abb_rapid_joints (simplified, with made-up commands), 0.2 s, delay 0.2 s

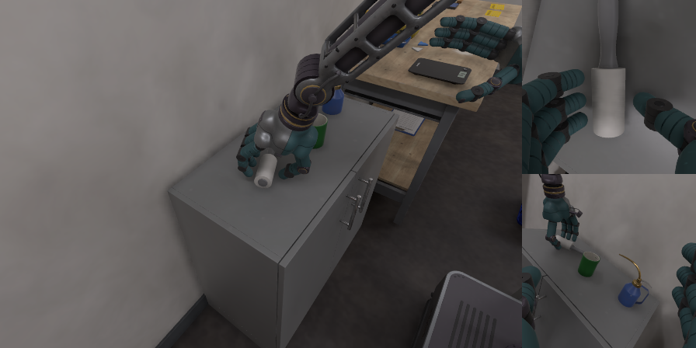R joints 60 43 11 129 92 66 -122, 615 -293 268, 81 59 -7, 56 -72 40, 202, tips 0 -119 232, 37 116 235, 0 116 235, -37 116 235. L joints -13 68 -29 76 34 19 -6, 933 179 46, 39 -8 -92, -86 -40 -33, 70, tips 0 51 231, 37 -47 235, 0 -47 235, -37 -47 235. Torso joints 174. Camera 549 698 636, 45 -56 -69, -80 -60 -3
T_ROB_R: MoveAbsJ [59.8,42.8,11.3,128.8,91.9,66.3,-121.6], v10, fine, tool0;
T_ROB_R: g_MoveTo 201.7;
T_ROB_R: Set_thumb [0.0,-119.0,232.1];
T_ROB_R: Set_index [36.8,116.3,234.7];
T_ROB_R: Set_middle [0.0,116.3,234.7];
T_ROB_R: Set_ring [-36.8,116.3,234.7];
T_ROB_L: MoveAbsJ [-12.6,67.6,-29.1,76.3,34.5,18.7,-6.2], v10, fine, tool0;
T_ROB_L: g_MoveTo 70.1;
T_ROB_L: Set_thumb [0.0,51.3,231.4];
T_ROB_L: Set_index [36.8,-47.1,234.6];
T_ROB_L: Set_middle [0.0,-47.1,234.6];
T_ROB_L: Set_ring [-36.8,-47.1,234.6];
Set_torso [173.7];

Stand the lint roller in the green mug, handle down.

T_ROB_R: MoveAbsJ [59.7,42.9,11.3,128.7,91.9,66.3,-121.5], v10, fine, tool0;
T_ROB_L: MoveAbsJ [-12.1,68.2,-28.6,75.7,34.6,18.0,-6.4], v20, fine, tool0;
T_ROB_L: g_MoveTo 57.2;
T_ROB_L: Set_thumb [0.0,45.2,232.3];
T_ROB_L: Set_index [36.9,-39.2,234.5];
T_ROB_L: Set_middle [0.0,-39.2,234.5];
T_ROB_L: Set_ring [-36.9,-39.2,234.5];
